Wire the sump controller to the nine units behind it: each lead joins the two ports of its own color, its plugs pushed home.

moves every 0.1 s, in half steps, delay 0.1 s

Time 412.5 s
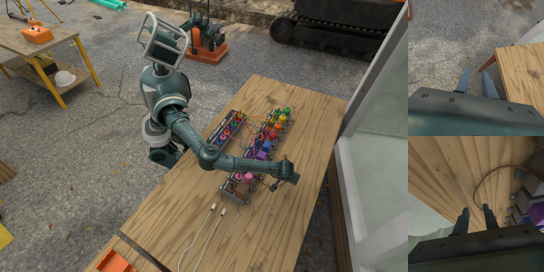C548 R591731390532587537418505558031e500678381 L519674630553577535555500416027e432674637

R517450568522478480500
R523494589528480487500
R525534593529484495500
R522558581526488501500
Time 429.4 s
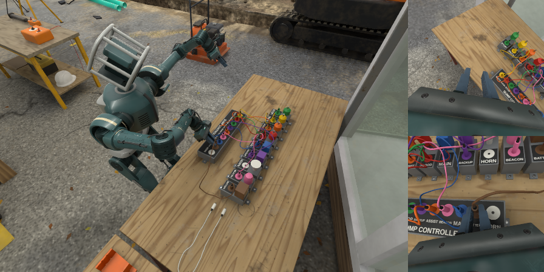C548 R509728441561577480468500405014e458661384 L530674548563577505508500400027e457674595

R500508502
hold
hold
hold
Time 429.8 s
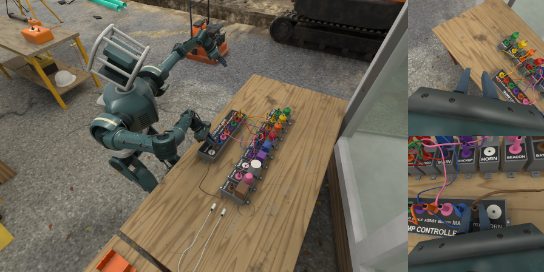C548 R509730442561577480468500405014e459662385 L530674548563577505508500400027e457674595

hold
R500502502
R500508502
R498514500
R498516500500500502500
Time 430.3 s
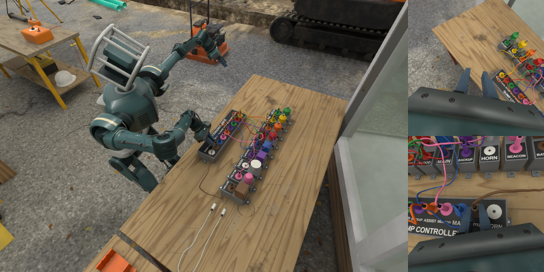C548 R509730442561576479468500405014e459663385 L530673548563577505508500400027e457674595

R498518500
R498520500
R498522500
R498524500
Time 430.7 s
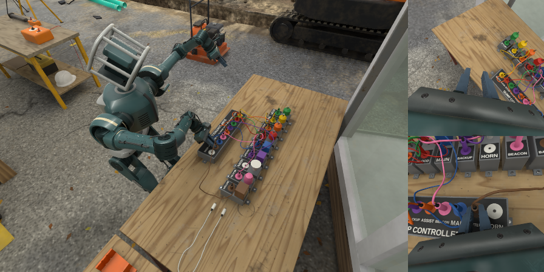C548 R509732442562576479468500405014e459664385 L530673548563577505508500400027e457674595

R498528500
R498534500
R498536500
hold
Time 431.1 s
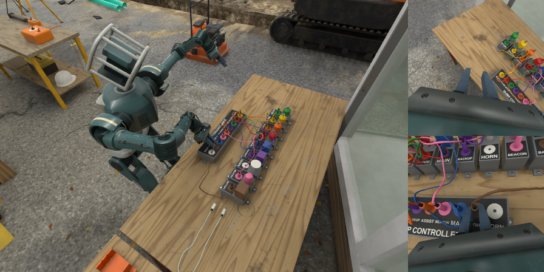C548 R509733442563575479467500405014e460665385 L529673548564577505508500400027e457674595

hold
R498528500
R498520500
R498512500
R498508500
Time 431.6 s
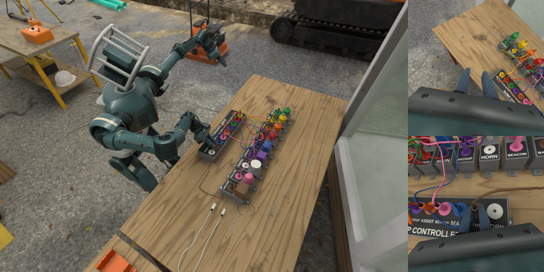C548 R509733442563575478467500405014e460665385 L530674548563577505508500400027e457674595

R498506500
hold
hold
R498502500
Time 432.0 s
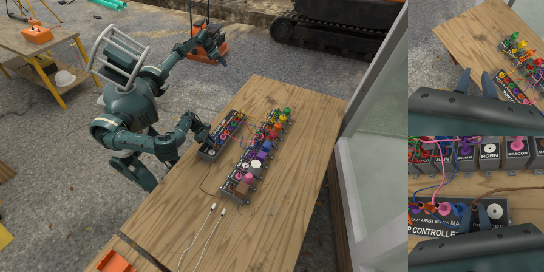C548 R509733442562576479468500405014e459665385 L530673548563577505508500400027e457674595

R498500500
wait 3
R498498500
hold
hold
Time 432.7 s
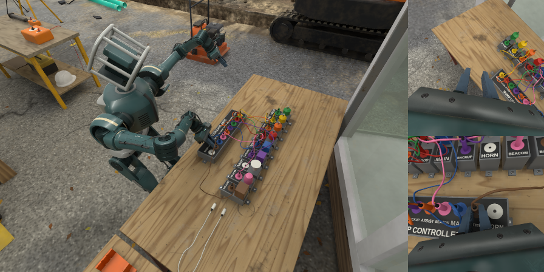C548 R509732442561577479468500405014e459665385 L530673548563577505508500400027e457674595

R498498500500500500511
hold
hold
hold
R498492500500502500500
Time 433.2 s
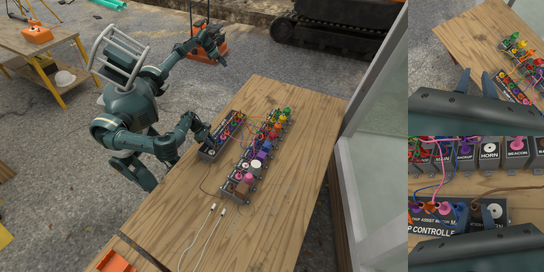C548 R509732442561577480468500405025e459664385 L530673548563577505508500400027e457674595

R494480501502504502500
R487458505510508505500
R483432506519514506500e484466484
R482416500527522509500
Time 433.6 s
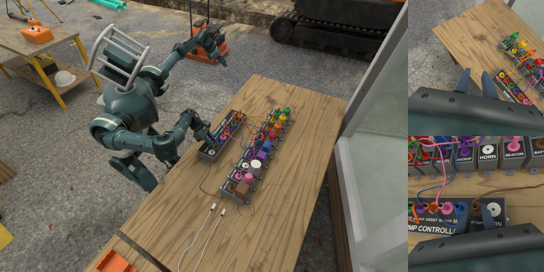C548 R508727442559578480465503406025e458663384 L530674548563577505508500400027e457674595

R483414490535530512500
R487428469539534514500
R488448442541536516500
R488472418543536516500
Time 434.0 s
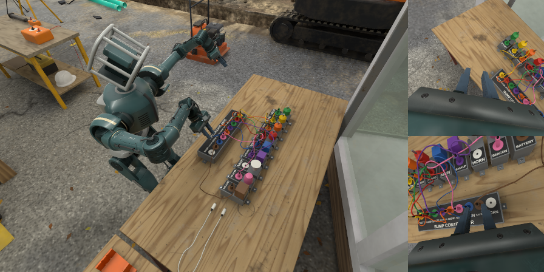C548 R504710440549587489446521419025e452657375 L530674548563577505508500400027e457674595

R490490402543534514500e425528410
R491500393541534514500
R491504391541534514500
R491510391541536514500
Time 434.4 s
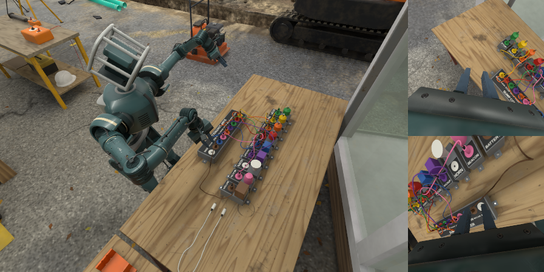C548 R501706420538592507424535445025e436663356 L530674548563577505508500400027e457674595

R491512391541536516500
R491514393541534516500
R491512393541534514500e427528468
R491514393541536514500e438522478
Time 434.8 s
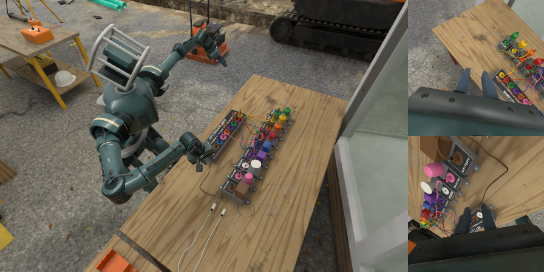C548 R500708396531591527410537479025e418672344 L530673548563577505508500400027e457674595

R491518393541536514500e449518485
R492528399541534514500
R494540407541534514500
R492558417541534516500
